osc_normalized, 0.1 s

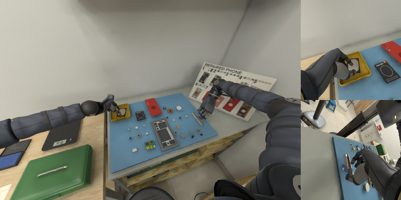R 460 -461 922, 14 20 -97, -77 64 2, 6, tips 18 32 106, 18 62 108, 6 43 74, -10 40 66, -22 39 60. L 608 76 958, 3 -47 -88, -100 -7 0, 6, tips 15 -32 125, 16 -62 126, 7 -44 74, -10 -40 66, -21 -39 59. Base. Camera 131 -20 1459, 71 -18 -68, -24 -97 0

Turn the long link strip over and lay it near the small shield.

[-0.014, 0.003, 0.011, -0.010, 0.009, -0.180, 0.90, 0.000, 0.000, 0.000, 0.000, 0.000, 0.000, 0.000, 0.000, 0.000, 0.000, 0.000, 0.000, 0.000, 0.000, 0.000, 0.000, 0.000, 0.000, 0.000, 0.000, 0.000, 0.89, 0.000, 0.000, 0.000, 0.000, 0.000, 0.000, 0.000, 0.000, 0.000, 0.000, 0.000, 0.000, 0.000, 0.000, 0.000, 0.000, 0.000, 0.000]
